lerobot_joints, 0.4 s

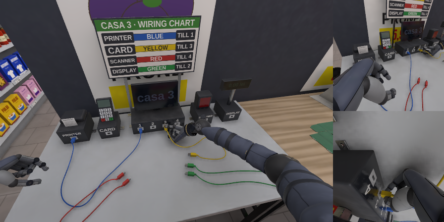R joints 45 36 -59 71 -92 35 -34, 680 -140 43, 68 73 -4, -10 4 -99, 0, tips 11 38 123, 15 60 126, 6 45 63, -10 43 56, -22 42 51. L joints -19 63 20 111 105 -55 2, 440 331 178, -3 -65 -76, -98 17 -11, 13, tips 14 -27 124, 15 -67 125, 7 -44 74, -10 -40 66, -21 -39 59. Torso joints 730. Base. Head -12 40. Camera 132 -18 632, 75 -16 -64, -21 -98 0
{"right_j1.pos": 44.6, "right_j2.pos": 35.9, "right_j3.pos": -58.6, "right_j4.pos": 71.3, "right_j5.pos": -92.3, "right_j6.pos": 35.4, "right_j7.pos": -34.0, "right_grip.pos": 0, "right_thumb_x.pos": 11.1, "right_thumb_y.pos": 37.8, "right_thumb_z.pos": 123.4, "right_index_x.pos": 15.5, "right_index_y.pos": 59.8, "right_index_z.pos": 126.1, "right_middle_x.pos": 6.4, "right_middle_y.pos": 45.0, "right_middle_z.pos": 62.9, "right_ring_x.pos": -10.3, "right_ring_y.pos": 43.1, "right_ring_z.pos": 56.0, "right_little_x.pos": -21.9, "right_little_y.pos": 41.6, "right_little_z.pos": 51.3, "left_j1.pos": -18.6, "left_j2.pos": 63.0, "left_j3.pos": 20.1, "left_j4.pos": 110.9, "left_j5.pos": 105.0, "left_j6.pos": -54.8, "left_j7.pos": 1.7, "left_grip.pos": 14, "left_thumb_x.pos": 14.5, "left_thumb_y.pos": -27.1, "left_thumb_z.pos": 124.0, "left_index_x.pos": 14.9, "left_index_y.pos": -66.8, "left_index_z.pos": 125.5, "left_middle_x.pos": 6.5, "left_middle_y.pos": -43.5, "left_middle_z.pos": 73.9, "left_ring_x.pos": -10.3, "left_ring_y.pos": -40.1, "left_ring_z.pos": 66.4, "left_little_x.pos": -21.2, "left_little_y.pos": -39.1, "left_little_z.pos": 59.3, "t1.pos": 729.9, "forward.pos": 0.0, "left.pos": 0.0, "turn_left.pos": 0.0, "pan.pos": -12.2, "tilt.pos": 39.7}

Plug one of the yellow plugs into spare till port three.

{"right_j1.pos": 45.8, "right_j2.pos": 34.5, "right_j3.pos": -58.0, "right_j4.pos": 68.8, "right_j5.pos": -91.4, "right_j6.pos": 35.9, "right_j7.pos": -35.7, "right_grip.pos": 0, "right_thumb_x.pos": 19.1, "right_thumb_y.pos": 71.4, "right_thumb_z.pos": 106.4, "right_index_x.pos": 23.5, "right_index_y.pos": 22.3, "right_index_z.pos": 105.1, "right_middle_x.pos": 6.4, "right_middle_y.pos": 45.0, "right_middle_z.pos": 62.8, "right_ring_x.pos": -10.4, "right_ring_y.pos": 43.4, "right_ring_z.pos": 55.6, "right_little_x.pos": -21.3, "right_little_y.pos": 41.2, "right_little_z.pos": 51.7, "left_j1.pos": -18.0, "left_j2.pos": 63.2, "left_j3.pos": 19.4, "left_j4.pos": 110.5, "left_j5.pos": 105.1, "left_j6.pos": -54.7, "left_j7.pos": 1.6, "left_grip.pos": 14, "left_thumb_x.pos": 14.3, "left_thumb_y.pos": -26.8, "left_thumb_z.pos": 124.1, "left_index_x.pos": 14.8, "left_index_y.pos": -67.0, "left_index_z.pos": 125.5, "left_middle_x.pos": 5.7, "left_middle_y.pos": -43.6, "left_middle_z.pos": 74.1, "left_ring_x.pos": -10.4, "left_ring_y.pos": -40.0, "left_ring_z.pos": 66.3, "left_little_x.pos": -21.6, "left_little_y.pos": -38.8, "left_little_z.pos": 59.4, "t1.pos": 730.1, "forward.pos": 0.1, "left.pos": 0.0, "turn_left.pos": 0.0, "pan.pos": -12.2, "tilt.pos": 39.7}
